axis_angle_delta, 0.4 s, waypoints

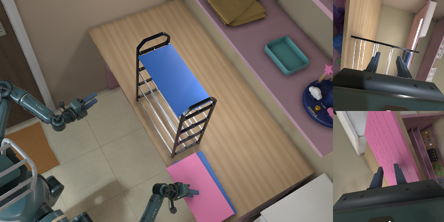R 637 -500 60, 65 -49 -58, -46 35 -82, 30. L 565 134 259, 100 2 -6, 6 0 100, 45. Base. Camera 102 -654 1728, 40 30 -87, 71 -70 8

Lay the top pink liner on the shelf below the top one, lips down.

right position: -6.2 -0.9 1.6; rotation: 0.17 0.26 -0.95 0.2
left position: 0.0 0.0 0.0
base: 0.0 0.0 0.0
